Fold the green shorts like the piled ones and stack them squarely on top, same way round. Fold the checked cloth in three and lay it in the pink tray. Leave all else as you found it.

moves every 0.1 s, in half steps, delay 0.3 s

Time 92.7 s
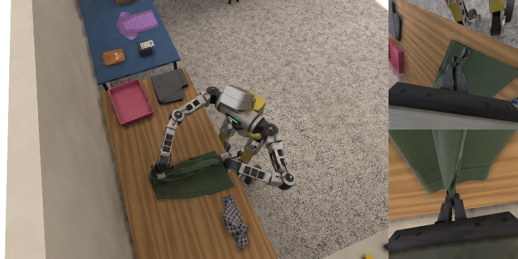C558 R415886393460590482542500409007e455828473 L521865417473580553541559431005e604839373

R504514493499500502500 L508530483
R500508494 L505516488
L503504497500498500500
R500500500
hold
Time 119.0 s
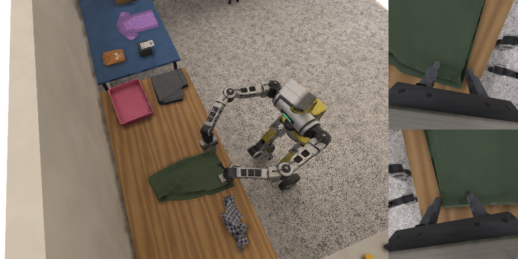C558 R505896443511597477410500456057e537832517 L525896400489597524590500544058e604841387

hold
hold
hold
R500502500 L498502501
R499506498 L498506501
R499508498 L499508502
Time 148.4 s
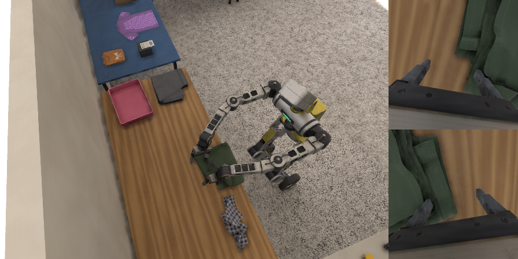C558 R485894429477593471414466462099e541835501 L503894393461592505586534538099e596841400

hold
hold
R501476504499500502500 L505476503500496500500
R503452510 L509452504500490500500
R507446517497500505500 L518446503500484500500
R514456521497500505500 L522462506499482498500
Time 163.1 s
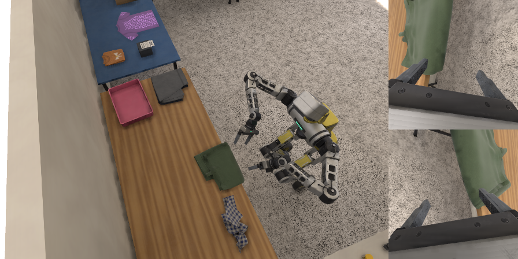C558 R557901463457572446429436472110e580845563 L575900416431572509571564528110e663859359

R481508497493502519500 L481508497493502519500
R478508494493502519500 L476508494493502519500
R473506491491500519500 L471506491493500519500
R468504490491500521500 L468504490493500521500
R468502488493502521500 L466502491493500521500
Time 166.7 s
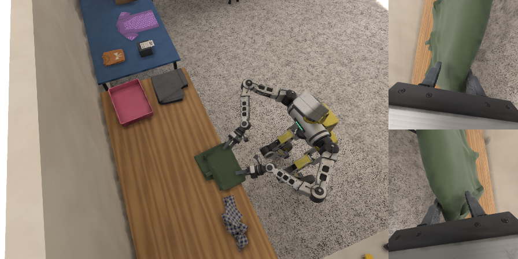C558 R531903453437547438453414482053e574855555 L548903409412547502547587518052e652868363

hold
R501498502500500500460 L500498500500500500460
R502494501500500500460 L502494501500502500460
R502492501501502502460 L504492501500502500460
R502492501501502502490 L501492498500500500491
R500496500500500500494 L499500496500498500495
R498498501500500500495 L499500498500500500494
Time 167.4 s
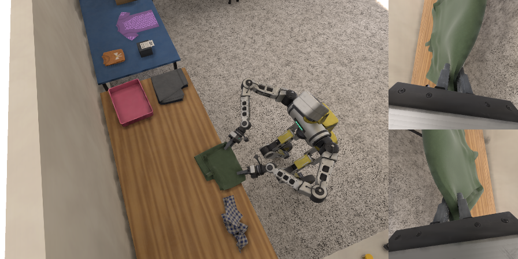C558 R532902453437547439453414482012e574855555 L548902409412547503547587517011e653867363

L499502498500500500495
L499502498500500500495
L499502498500498500495
hold
hold
hold
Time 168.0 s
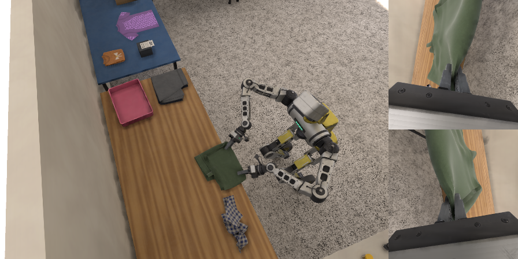C558 R532901453436547439454413482008e574855555 L549901409412547504547587518010e653867363

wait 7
R501496502 L499496498e497490503
R501486502e500482500 L499486498e498480501
R500472500e500468500 L498472501e498470501
R500460500e499460498 L500462500e500460500
R500452500e500454500 L502452499e502452499
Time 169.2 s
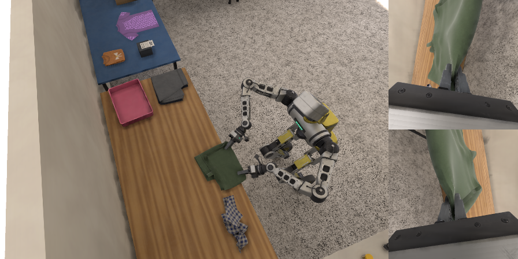C558 R532901453436547439454413482008e574854555 L549901409412547503547587518010e653866363

R500442500e502448501 L502442499e502448499
R500448500e502454501 L500448500e502454499
R500460500e501462502 L500460500e502462499
R500462500e500462500 L499460498e502462499
R501462502e500462500 L500460500e502462499
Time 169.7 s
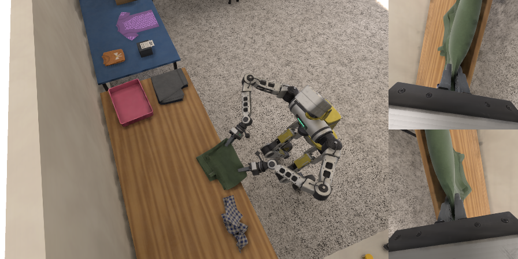C558 R532888453436547439454413482008e575843555 L549888409412547503547587518010e653855363

R502462501e500462500 L500462500e502464499
R500462500e500462500 L500462500e500462500
R500462500e500462500 L500462500e502462499
R500464500e500464500 L502464499e502464499
R501466502e501466502 L502466499e502466499
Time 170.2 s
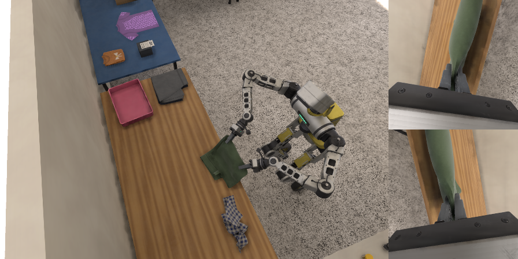C558 R532878453436547439453413482008e575833555 L548878409412547503547586518010e653845363

R500468500e500468500 L499466498e502468499
R500468500e500468500 L500468500e500468500
R500468500e500468500 L500468500e500468500
R501466502e501468502 L500466500e502468499
R501466502e501468502 L500466500e502468499
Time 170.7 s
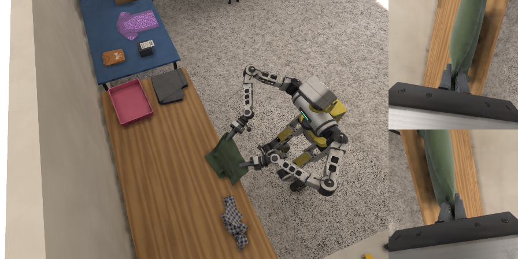C558 R532869453436547439453413482008e575823555 L548869409412547503547586518010e653835363

R500468500e500470500 L500468500e499468498
R500474500e498472501 L502474499e502472499
R500482500e498478499 L502482499e502478499
hold
hold
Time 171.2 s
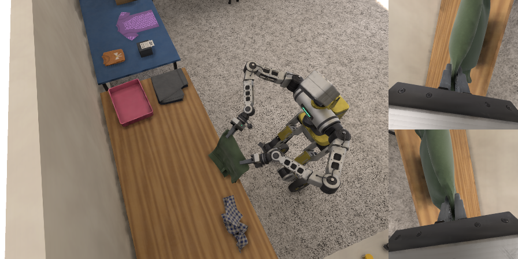C558 R532860453436547439453413482008e575815555 L548860409412547503547586518010e653827363

hold
hold
R501498502
hold
hold
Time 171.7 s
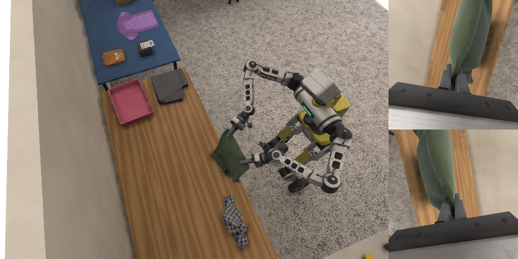C558 R532859453436547439453413482008e574812555 L549859409412547503547586518010e653824363

R502486501502500493500 L502486499502500493500
R502474501505500486500 L502474499505500486500
R502468501506500484500 L504468501506500484500
R505470503507500481500 L506470500507500481500
R507466504509500479500 L509468502507500479500
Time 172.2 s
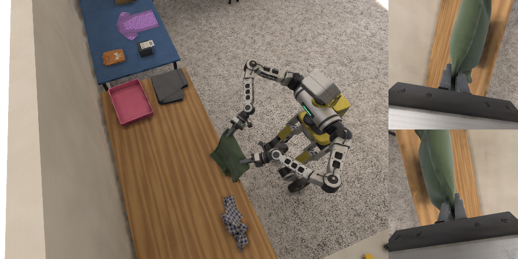C558 R532857453438550439451415481008e575811555 L549857409413550504550585519010e653823363

R510464506510500476500 L509464504508500477500
R512464505510500476500e516452489 L511464503508498477500
R514466505510500475500e514460490 L514464505510498475500
R517466508509502473500 L519464507510500475500
R519466509509500473500 L521466509512500474500
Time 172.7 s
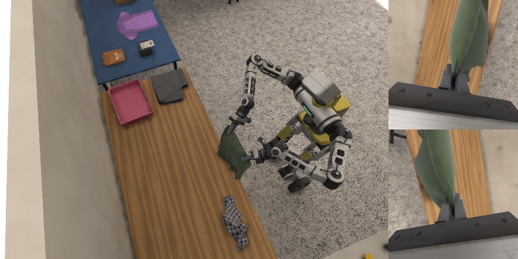C558 R534849454449565444436428475008e578798554 L550849410424565508565572524009e652813364

R523468508511500472500 L523468508511500472500
R528468511511500472500 L528468511511500472500
R544468517511500472500 L542470518509500473500
R558468523511500472500 L559468525509500473500
R572470530511498472500 L575470531509498473500e515476500
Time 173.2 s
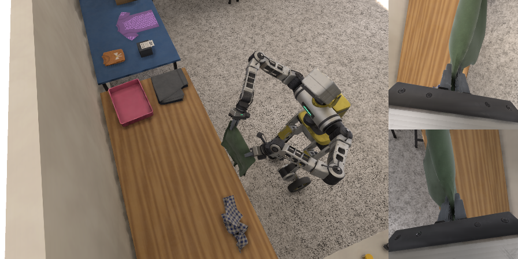C558 R539840456467580451420448469008e580792552 L556840412442580515580552531009e650806367

R580474536510498475500 L582474534512498474500e522478496
R582484536510500476500 L584484533510500475500e523484494
R579492532510500476500 L579492532508500477500e521488494
R572496530507500481500 L572498530507500481500
R568500529506500486500 L568500529506500486500
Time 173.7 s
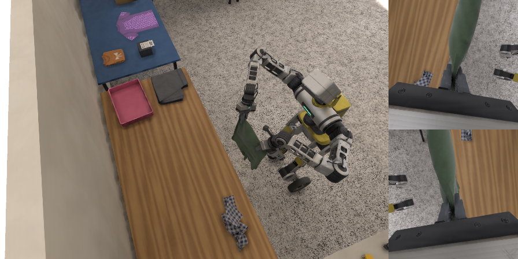C558 R557832463488590458411472465007e583788555 L574832419463590522589528535009e652800368

R566500528505500486500e515494525 L566500528505500486500
R563500526505500488500 L563500526505500486500
R559500525505500488500 L561500525505500488500
R556500524505498488500 L558498523506500490500
R554498523504498491500 L554498523504500491500
